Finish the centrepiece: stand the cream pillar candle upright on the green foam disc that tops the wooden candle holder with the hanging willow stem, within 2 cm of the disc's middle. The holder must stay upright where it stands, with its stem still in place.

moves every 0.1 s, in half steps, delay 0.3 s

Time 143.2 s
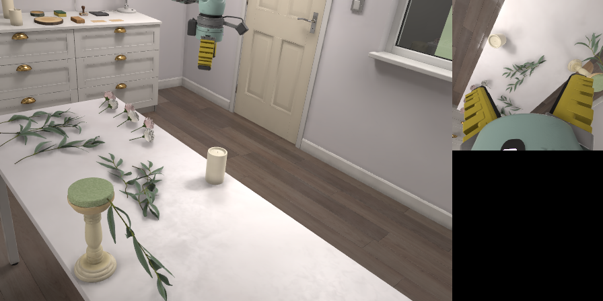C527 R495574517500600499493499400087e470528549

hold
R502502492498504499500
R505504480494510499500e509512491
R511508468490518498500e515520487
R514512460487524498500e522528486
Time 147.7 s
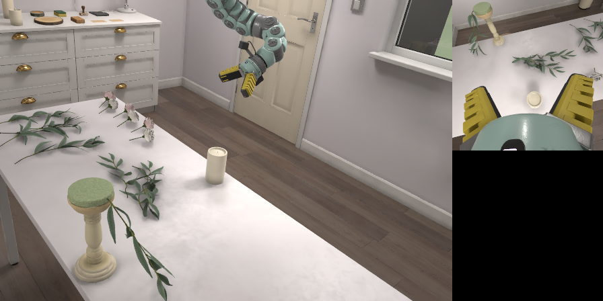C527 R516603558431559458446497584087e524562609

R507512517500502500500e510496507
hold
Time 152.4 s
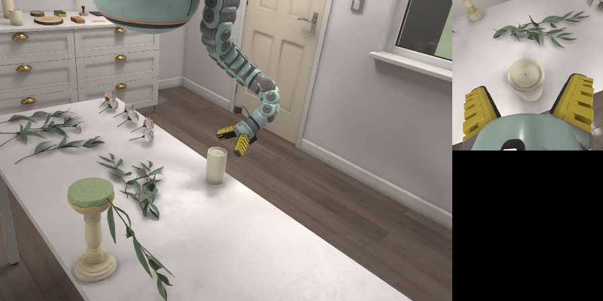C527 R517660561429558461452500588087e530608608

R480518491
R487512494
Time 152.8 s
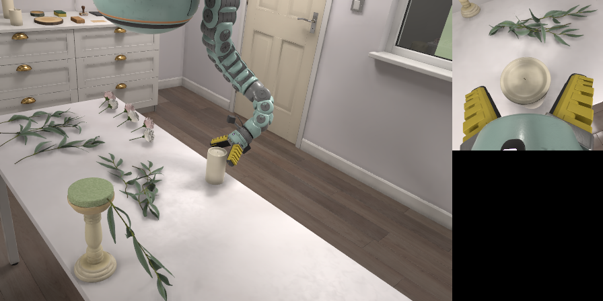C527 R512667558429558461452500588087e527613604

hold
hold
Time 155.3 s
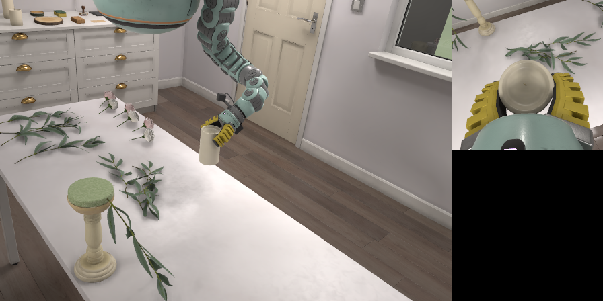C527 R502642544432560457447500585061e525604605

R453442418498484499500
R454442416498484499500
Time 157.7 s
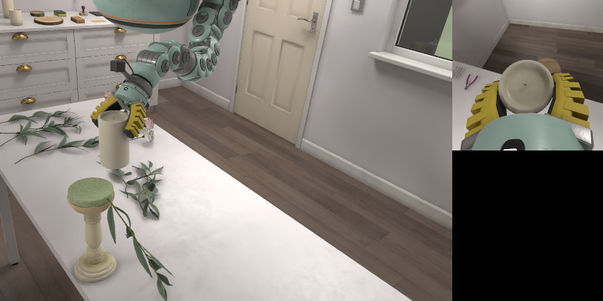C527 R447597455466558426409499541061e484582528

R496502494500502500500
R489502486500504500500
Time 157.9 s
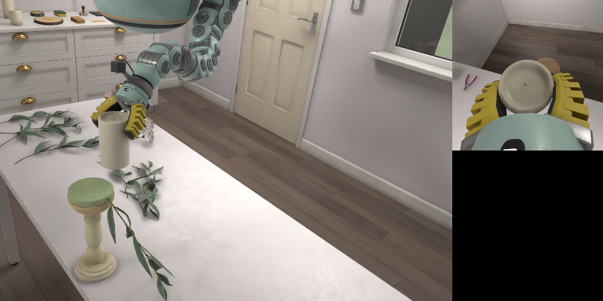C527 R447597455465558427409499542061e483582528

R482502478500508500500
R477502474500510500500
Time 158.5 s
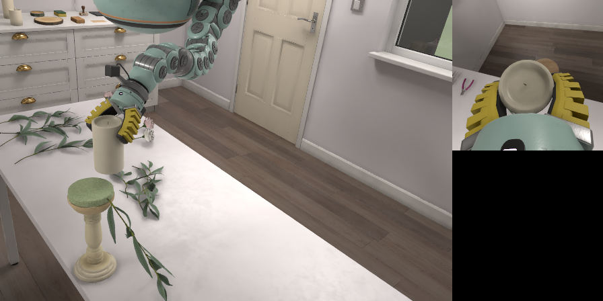C527 R444599451462559429411499546061e480580524

R485510480500508500500
R487510485500506500500
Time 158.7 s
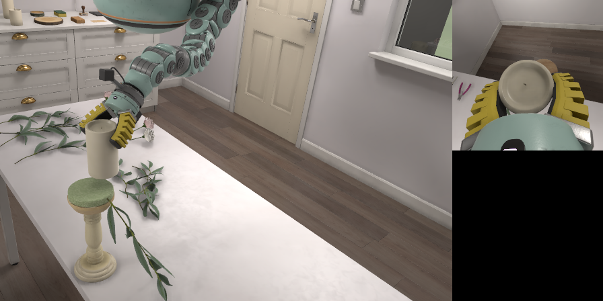C527 R442600448460559430413499548061e478577522

R491504491498506499500
R494504495
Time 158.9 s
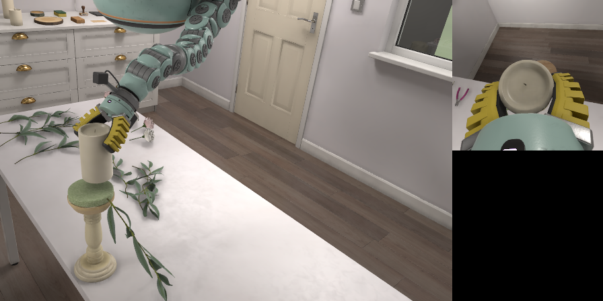C527 R439601444457559431415499552061e476574519

hold
hold
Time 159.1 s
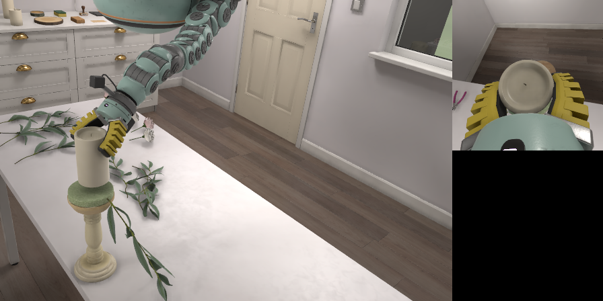C527 R438603443456559432416499554061e475572517

hold
hold
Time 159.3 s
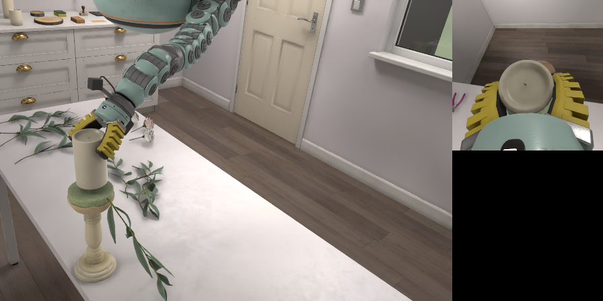C527 R437604442455559433417500556061e475572516

hold
hold
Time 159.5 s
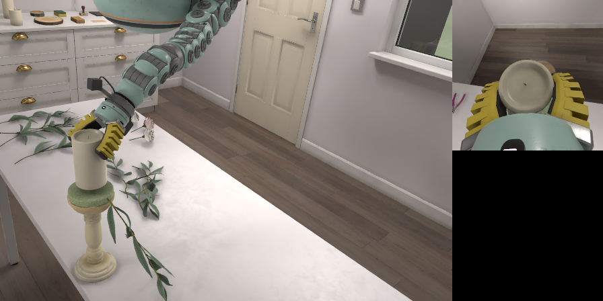C527 R437604442455559433417500556061e474571516

R501498498
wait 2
R498496499
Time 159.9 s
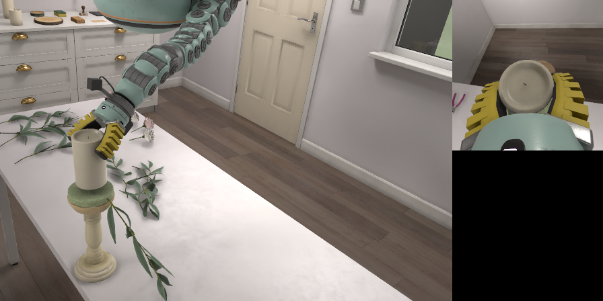C527 R437604442455559433417500556061e474571516

hold
hold
R501500498
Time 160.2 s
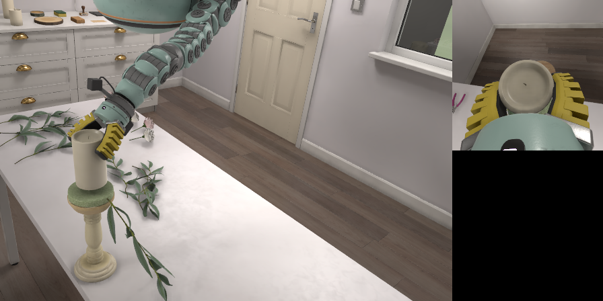C527 R437604442455559433417500556061e474571516

R499504497
R497508496
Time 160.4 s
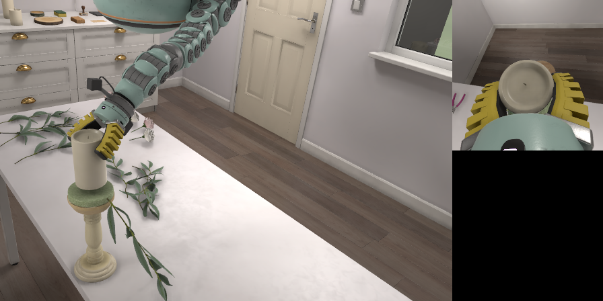C527 R437603442455559433417499556061e474571516

R496508498
R499508497
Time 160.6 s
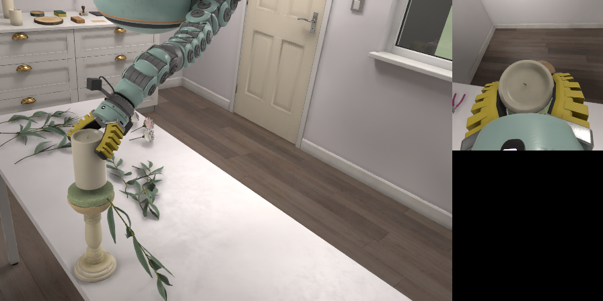C527 R437604442455559433417500556061e474571516

R503510499
R500508500
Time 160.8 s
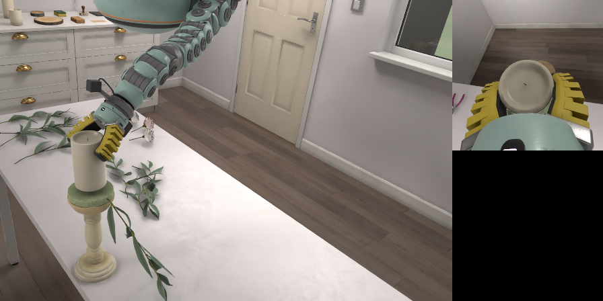C527 R436605442455559433417499556061e474570515

R499506502
R498506499
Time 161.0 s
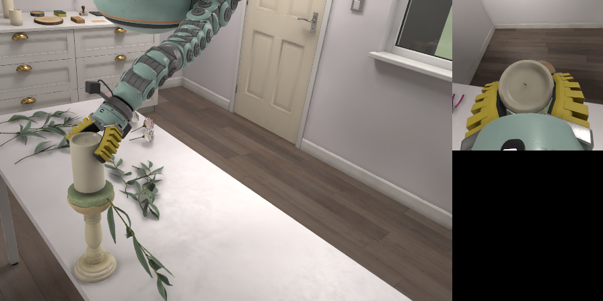C527 R436606441455559433417500556061e474570515

R501506498
R500506500
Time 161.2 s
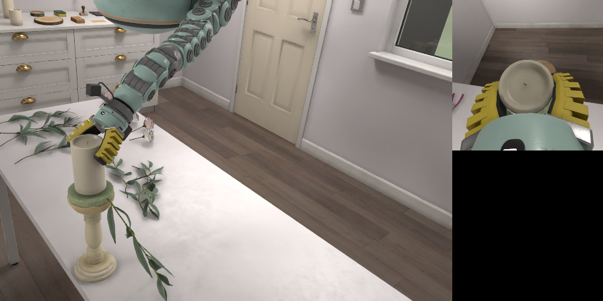C527 R436607441455559433417500555061e474570515

R502508501
R500498500
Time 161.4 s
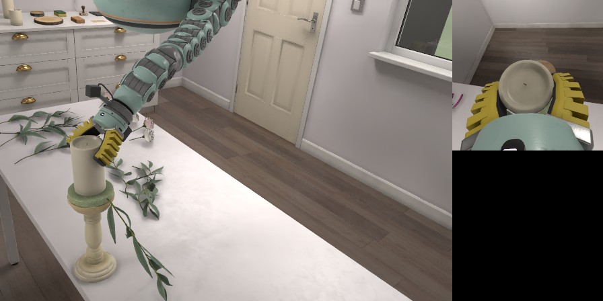C527 R436608441455559433417500556061e474570515

hold
R500498500
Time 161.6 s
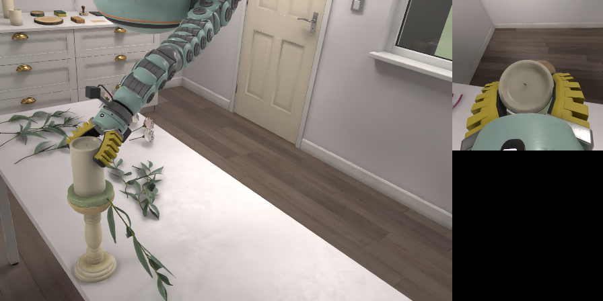C527 R436608441455559433417500556061e474570515

hold
hold
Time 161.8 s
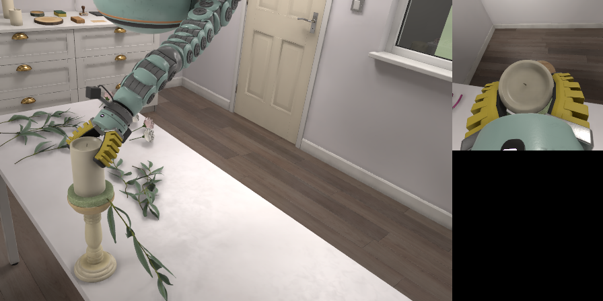C527 R436608441455558433417499556061e474571515

hold
R503500499
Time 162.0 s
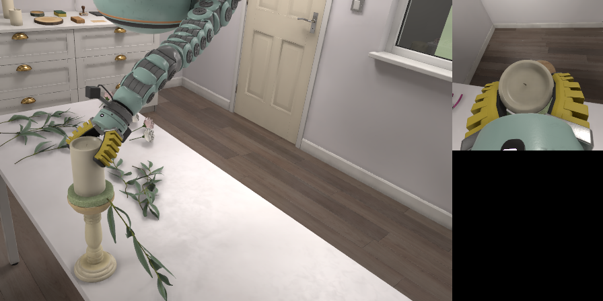C527 R436608441455559433417500556061e474570515

hold
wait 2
R500502500500500500520
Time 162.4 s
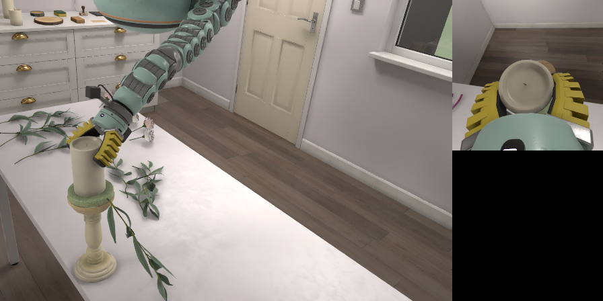C527 R436608441455559433417500556061e474570515

hold
hold
R500502500501500498500
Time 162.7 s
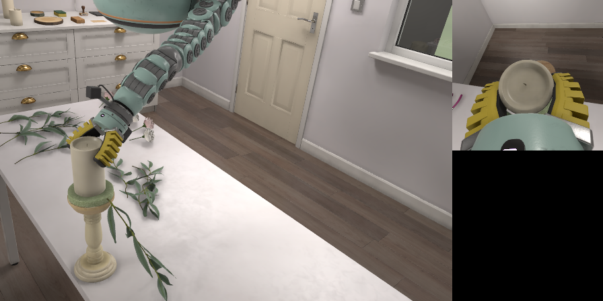C527 R436608441454558433417499556061e474571515

hold
hold
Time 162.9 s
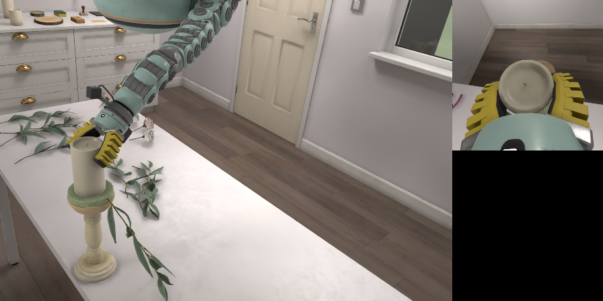C527 R436608441454558433417499556061e474571515

hold
hold
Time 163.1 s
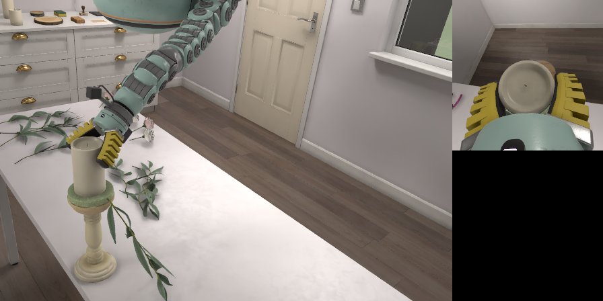C527 R436608441454558433417499556068e474571515

R501494503
R504482506
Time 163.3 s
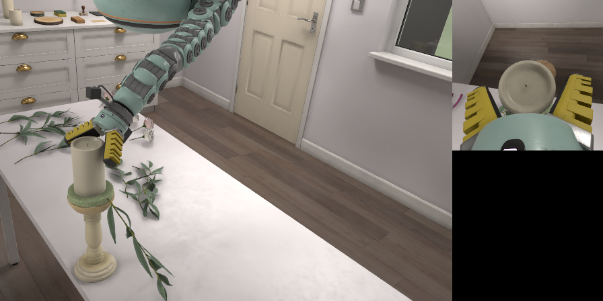C527 R436608441455559433417500556086e474570515

R509468513
R515456520
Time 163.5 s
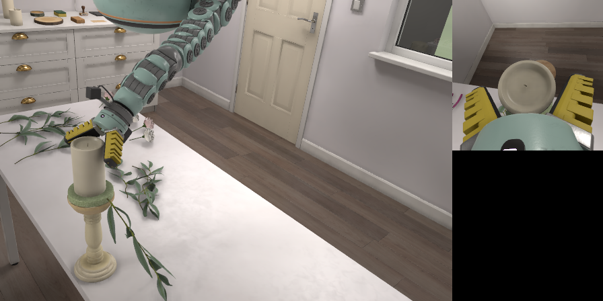C527 R436608441455559433417500556087e474570515

R520450527
R523450535
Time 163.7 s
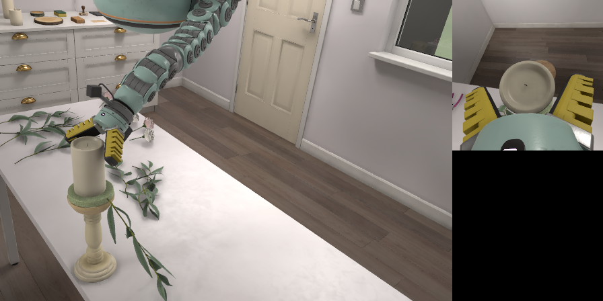C527 R437607442455559433417500556087e474572516

R526452539
R527456542
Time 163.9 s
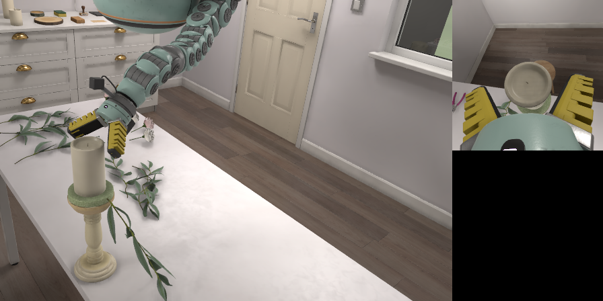C527 R438602444455559433417500555087e476574518

R528462540
R522470533e532498511
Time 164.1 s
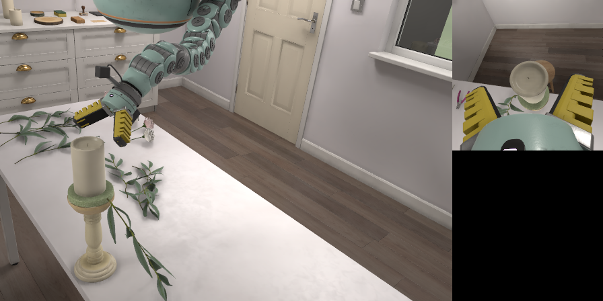C527 R441597448455559433417500555087e479576521

R517480521
R508488511
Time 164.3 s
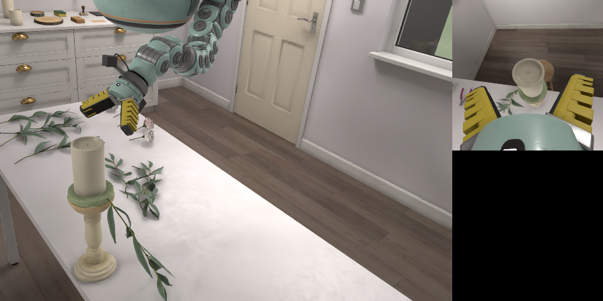C527 R443592452455558433417500555087e482577523

hold
hold
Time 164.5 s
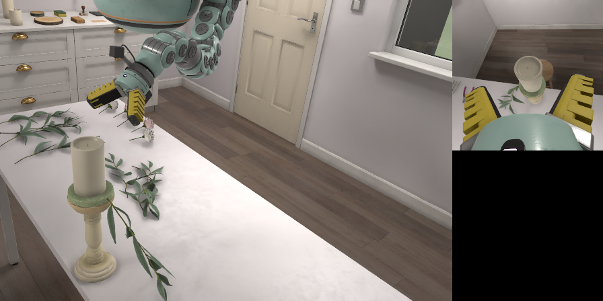C527 R446589456455559433417500555087e486578524

hold
hold
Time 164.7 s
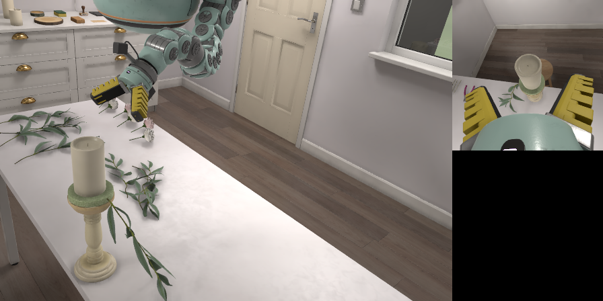C527 R447588457455559433417499556087e487577525

hold
hold
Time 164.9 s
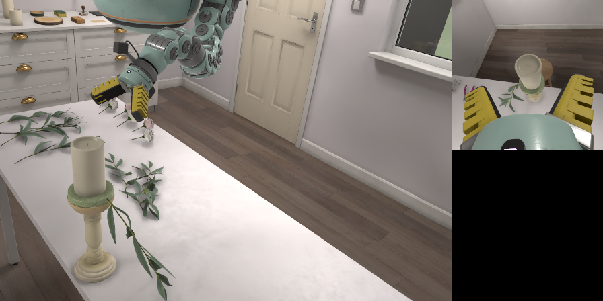C527 R447588457455559433417499556087e487577525

hold
hold
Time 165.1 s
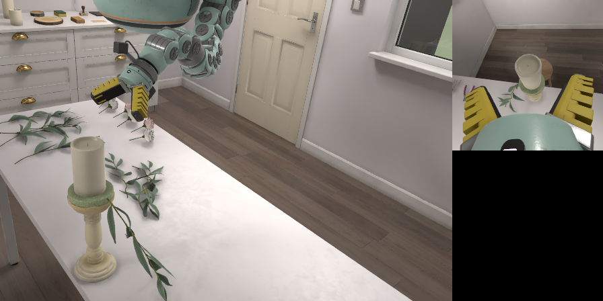C527 R447588457455559433417499556087e487577525

hold
hold
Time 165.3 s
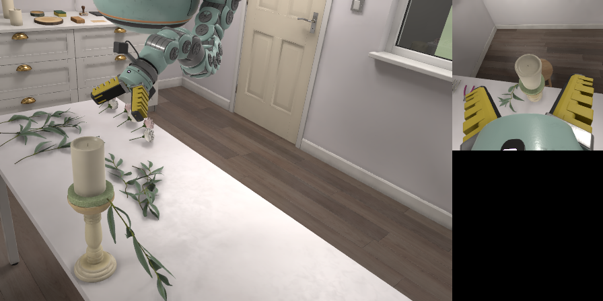C527 R447588457455559433417499556087e487577525

hold
hold
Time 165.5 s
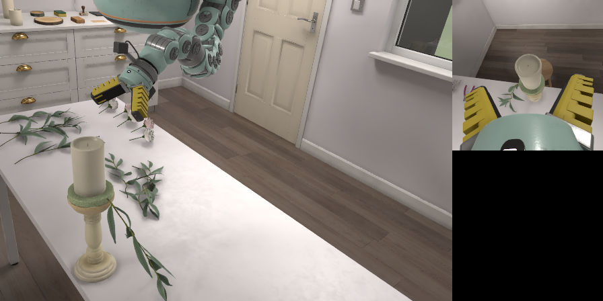C527 R447588457455559433417499556087e487577525

done
